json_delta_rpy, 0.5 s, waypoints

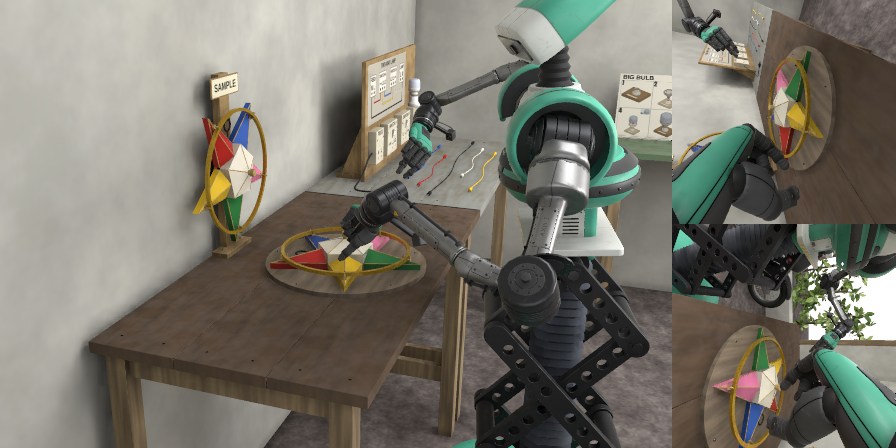R 357 -374 196, 58 28 -76, -43 90 0, 19, tips 15 23 125, 15 71 126, 6 43 74, -10 41 66, -21 39 60. L 438 124 146, 62 -8 -78, 13 99 0, 11, tips 15 -28 124, 15 -66 125, 6 -43 74, -10 -40 66, -22 -39 59. Base. Camera 215 1582 720, 16 -93 -33, -99 -17 0

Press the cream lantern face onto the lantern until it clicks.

{"done": true}
